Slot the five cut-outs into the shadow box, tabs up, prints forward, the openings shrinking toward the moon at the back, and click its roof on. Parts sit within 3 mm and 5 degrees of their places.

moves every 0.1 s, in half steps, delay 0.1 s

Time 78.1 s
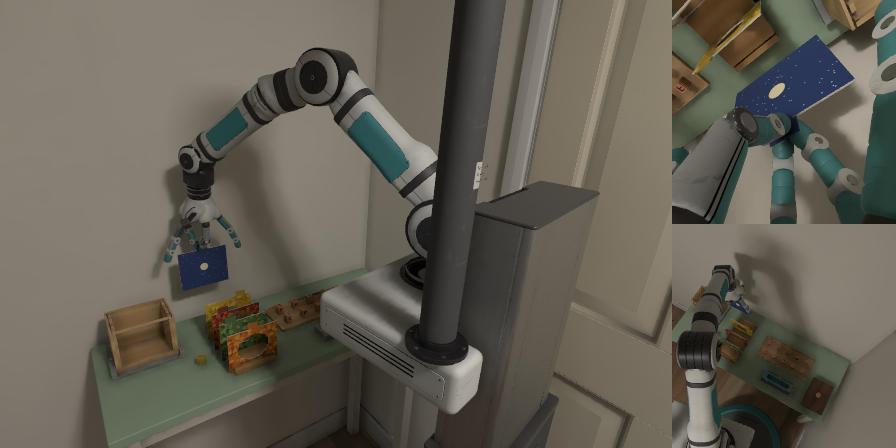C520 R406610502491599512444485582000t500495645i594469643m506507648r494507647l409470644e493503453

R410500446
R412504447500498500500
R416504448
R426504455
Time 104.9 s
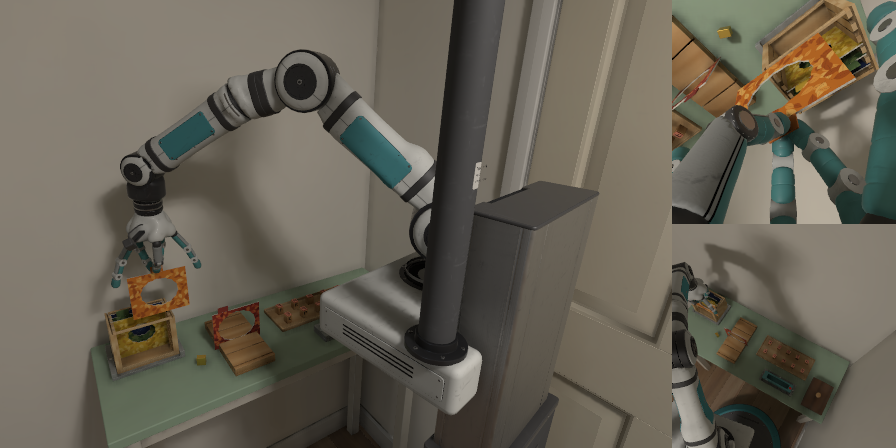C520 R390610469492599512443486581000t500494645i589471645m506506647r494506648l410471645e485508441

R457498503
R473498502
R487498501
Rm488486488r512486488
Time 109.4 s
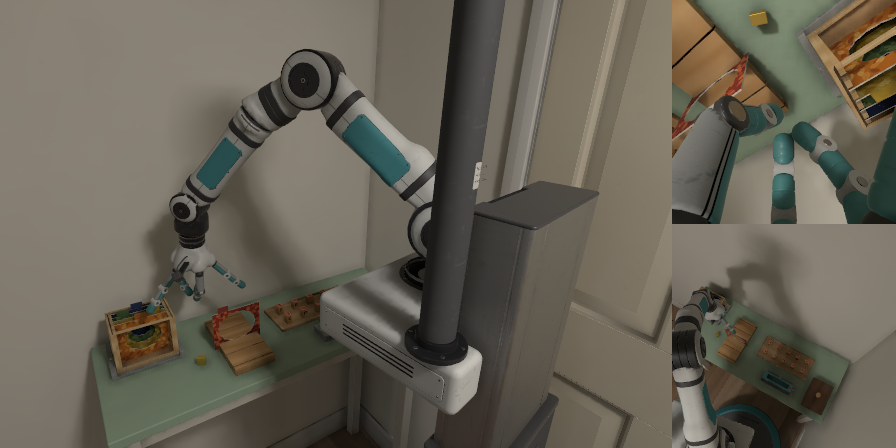C520 R418633479491599513444484581013t500485647i612463629m509512647r491512647l388464630e494499446

R557518514l498499498
R535520509
R516516503l499500499
hold
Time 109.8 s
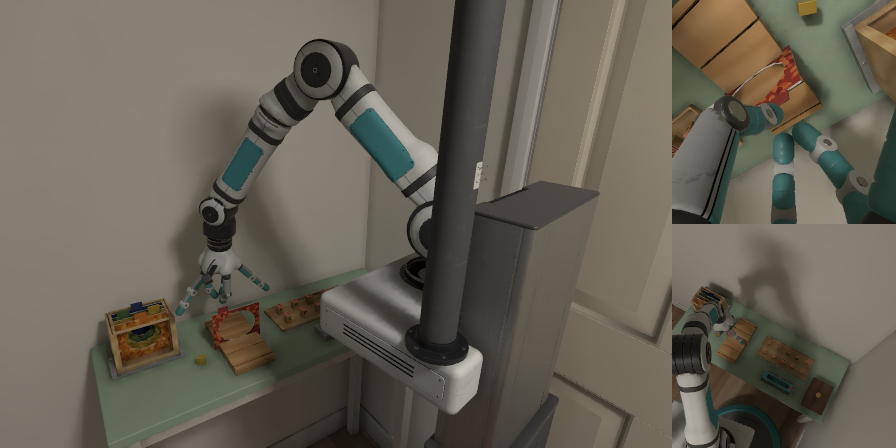C520 R429637482491599512444485581013t500485647i612463629m509512647r491512647l387463629e496498448

hold
hold
R502510501
R500524500
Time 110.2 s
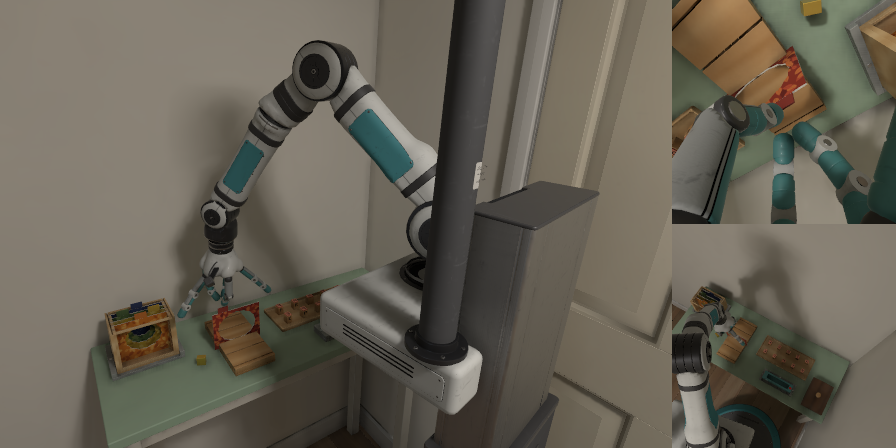C520 R429639482491599512444485581013t500485647i612463629m509512647r491512647l387464629e496499449

R500528500501502498500
R500522500t500502500m498498500r502498500
R503514499500500500500t500505500m496495500r504495500
R503506499
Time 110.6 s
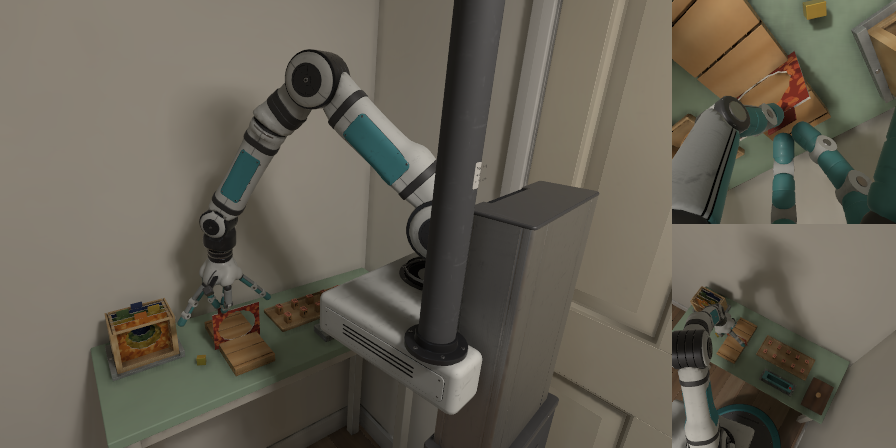C520 R429644482492599512444485582010t500487647i612463629m508511647r492510647l387464629e492502450

R503502499t500505500m496495499r504495499
Rt500505500m495494501r505494501
Rt500505500
R504500500t500503498m495495498r505495498l501500500
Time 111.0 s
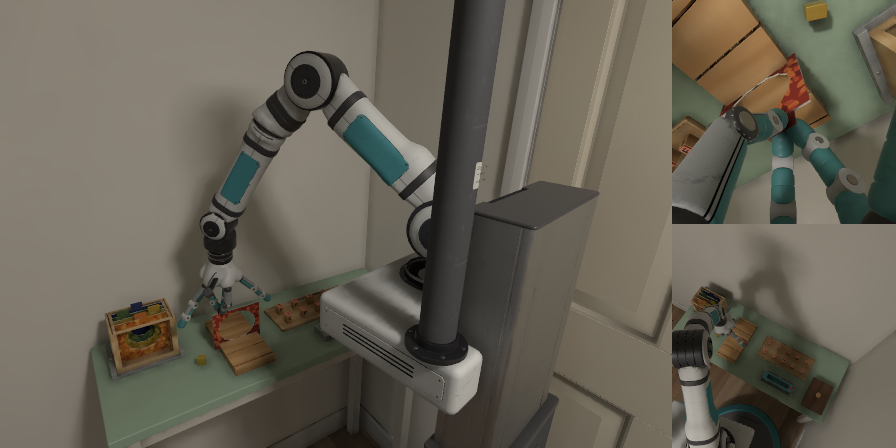C520 R428645482492599512444485582002t500492647i612463629m506507651r493507651l387464629e492503450

Rt500509493i497501503m492491490r508491490l504501504
Rt500515489i495502505m489487486r511487486l506502505
R502498501t500516488i494502505m488487486r511487486l506502505
Rt500515490i494502505m488486488r512486488l507502506
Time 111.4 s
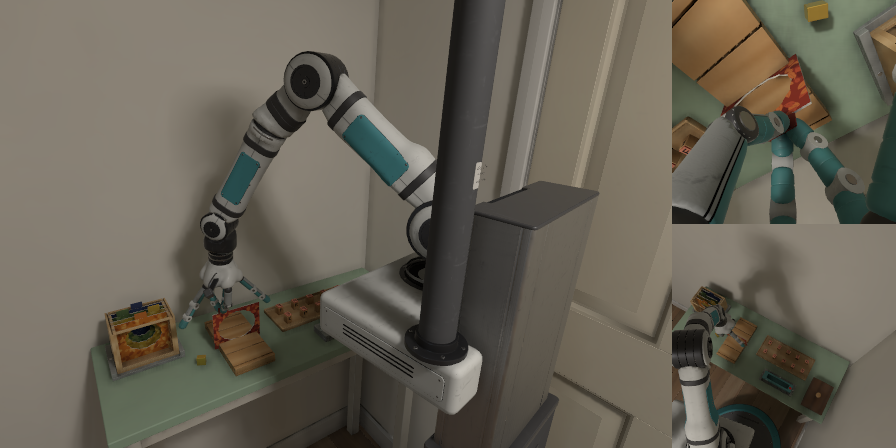C520 R429645482492599512444485582000t500494645i608465633m506506647r494506647l393465635e492503450

Ri494502505l505502504
Ri494502505l503501502
R503490499i494502504
R503476499t500514491i494502504l502501502
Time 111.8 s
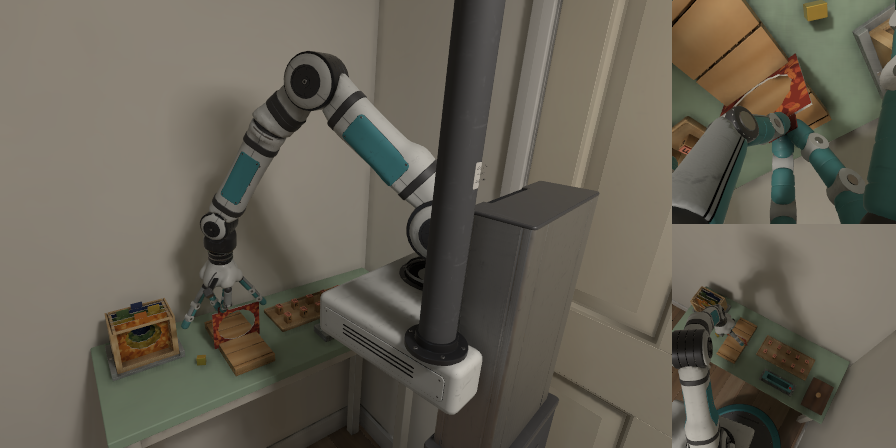C520 R429644482492599512444485582000t500494645i601467639m506506648r494506648l400467639e492502450

R503454499i495502503l504501502
R502428501i494502504l503501502
R498410499l501500500
R491400496
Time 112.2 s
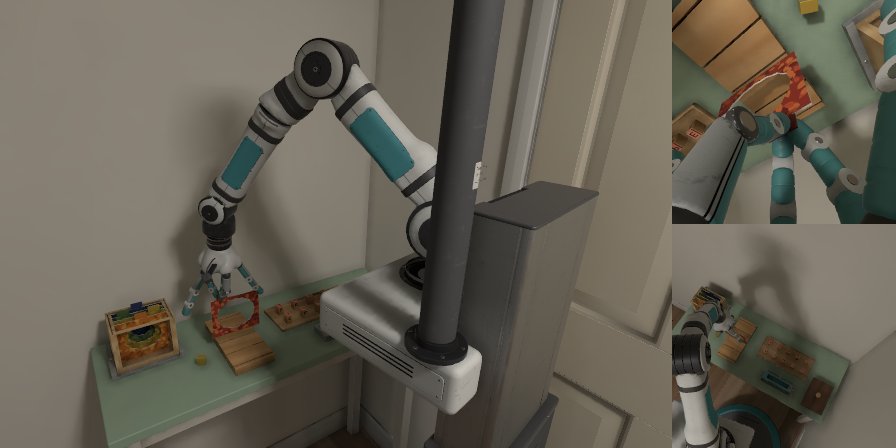C520 R428630482492599512444485582000t500494645i595469643m506506648r494506648l405469643e500495447

R472402488
R452412479
R433432473
R416456468501500498500
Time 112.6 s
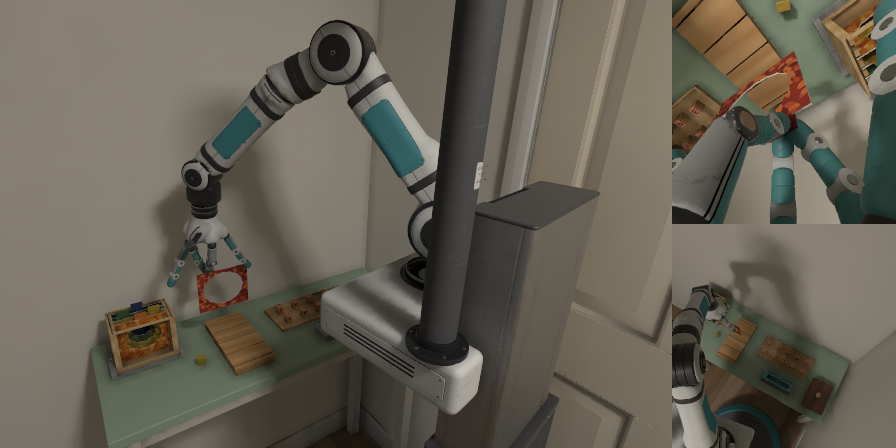C520 R418611478492599512444485582000t500494645i593470644m506506648r494506648l406469644e503492442

R407480462
R404496461
R406502461500500500500
R406504461503500499500
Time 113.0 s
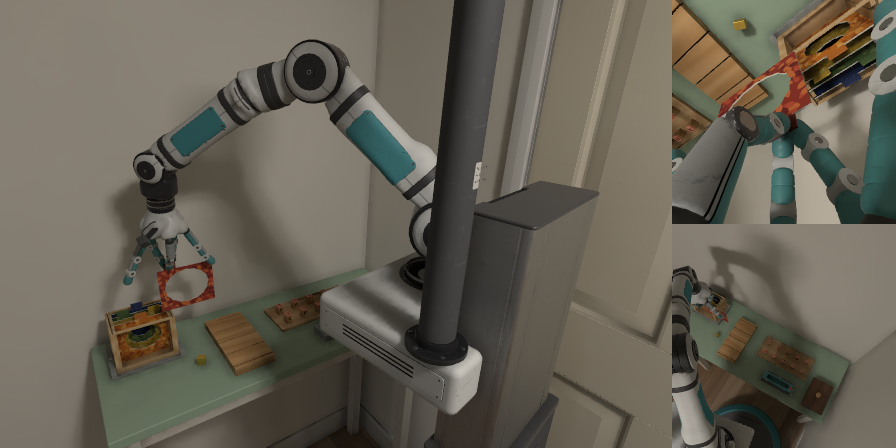C520 R396609469494599513444486582000t500494645i593470644m506506648r494506648l406469644e489502440

R413504465
R427504468
R443500475
R461500483
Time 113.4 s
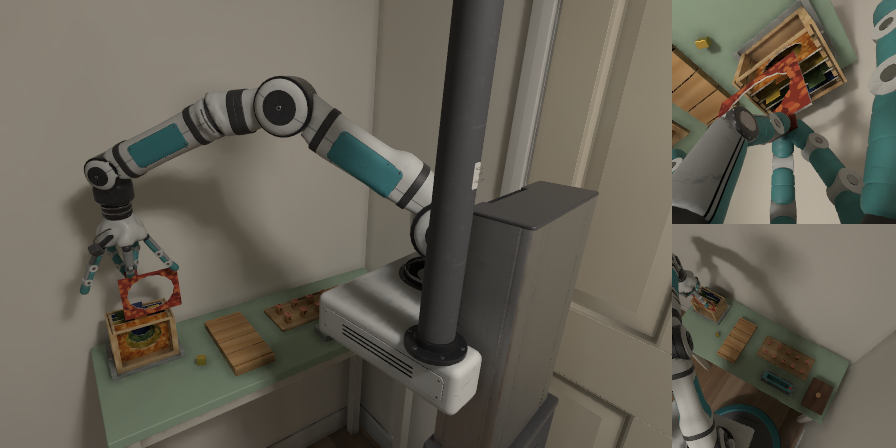C520 R379611462495599514444485582000t500494645i593470644m506506648r494506648l406469644e478516437

R480498491
R494498498
hold
hold
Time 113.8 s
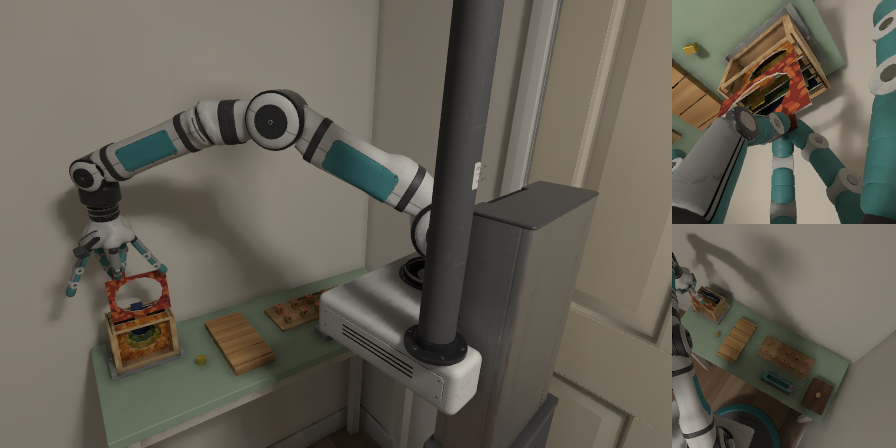C520 R376611461494599514444485582000t500494645i593470644m506506648r494506648l406469644e476519437

R503496499
R503502499499498502500
R502512501
R502518501499500502500
R502520501
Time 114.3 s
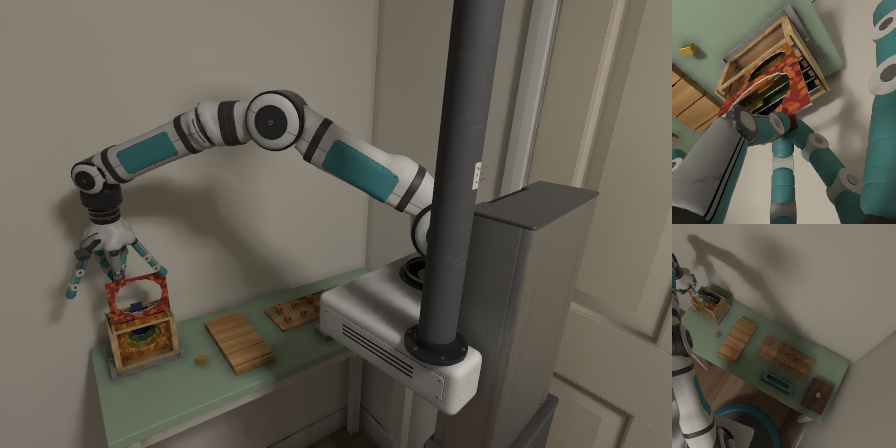C520 R375613461493599513444485581000t500494645i593470644m506506648r494506648l406469644e476519437

R503524499
R504530500
R504542500
R504558500
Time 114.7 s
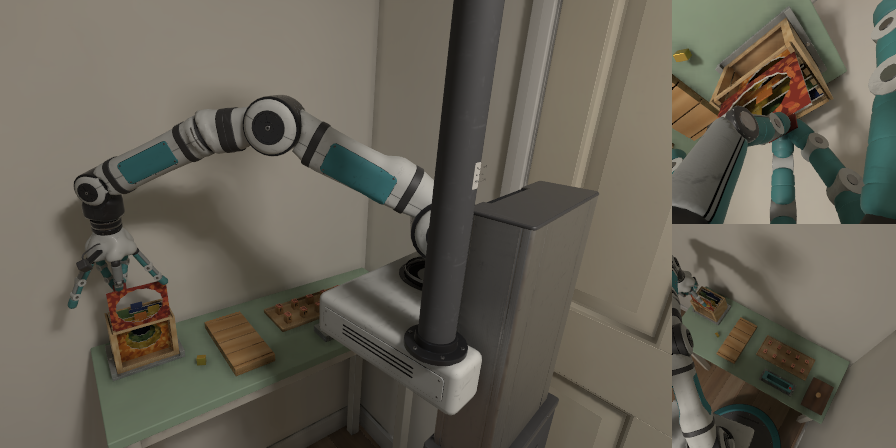C520 R375621461493599513444485581000t500494645i593470644m506506648r494506648l406469644e474522437

R503568499
R503572499
R502566501
R504556502
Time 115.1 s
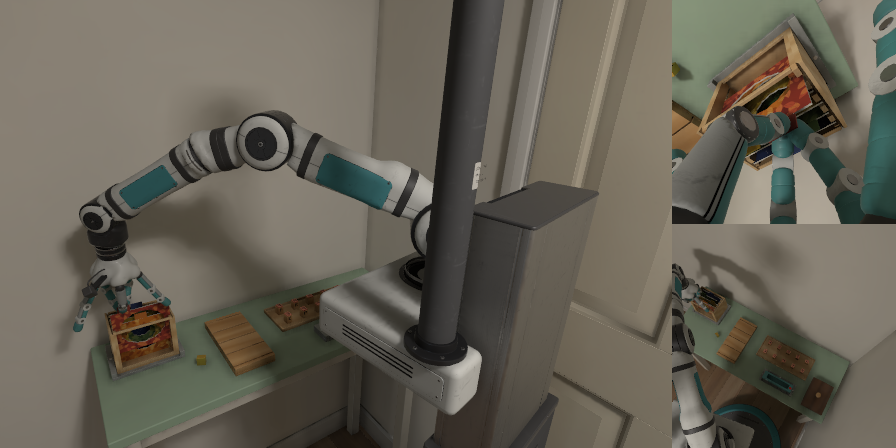C520 R375637461493599513444485581000t500494645i593470644m506506648r494506648l406469644e471530438

R504540500
R504524500
R503510499
R503502499
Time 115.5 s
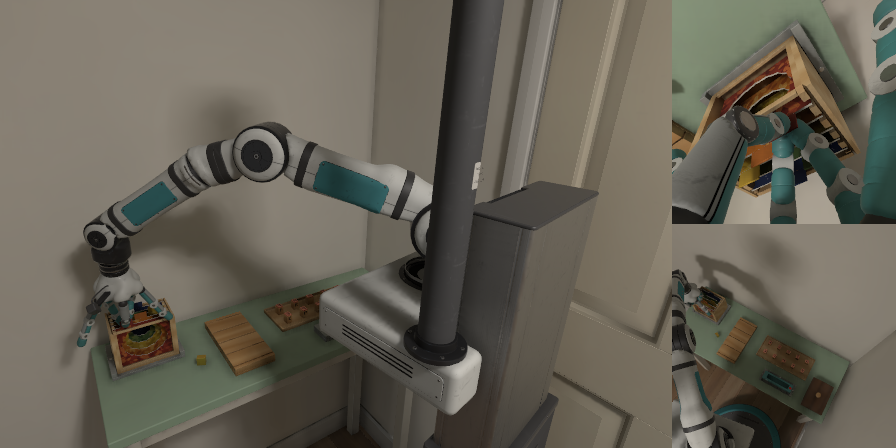C520 R375644461493599513444485581000t500494645i593470644m506506648r494506648l406469644e469534438

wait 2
Rt500507496m493492494r506493495l497499498
Rt500499500m500499500r500499500l499500500
Rm500501500r500501500
Rm500501500
Rt500500499m500501499r500501499
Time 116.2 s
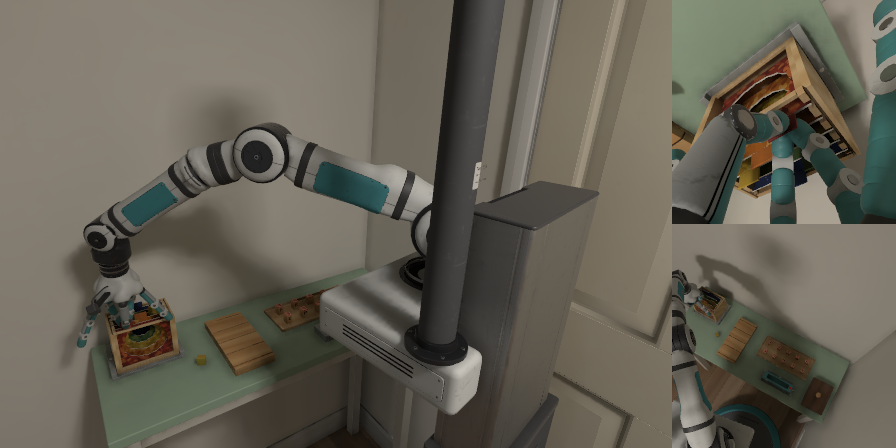C520 R375644461493599513444485581003t500493645i593470644m507508648r493508648l405469643e469534438

Rt500499500i501500499m501501499r499501499
Rt500494500i505499497m503504499r497504499l496499497
Rt500491501i511496493m502503499r498503499l490497493
Rt500493501i514495490l487496491
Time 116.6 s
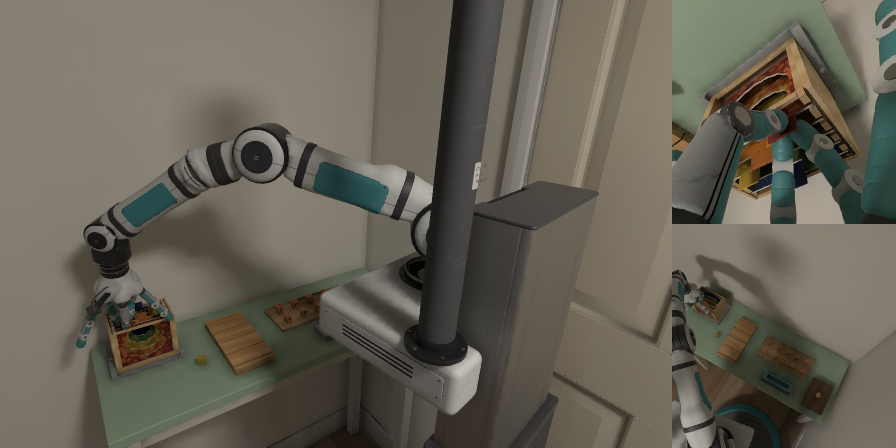C520 R375644461493599513444485581010t500489645i598469641m509511647r491510647l402468641e469534438

Rt500494502i513496490m500501500r500501500l487496490
R504488500i508497493l493497494
R504474500t500495503i507498494
R517460507500502504500t500493502i506498494m502504500r498504500l496499496
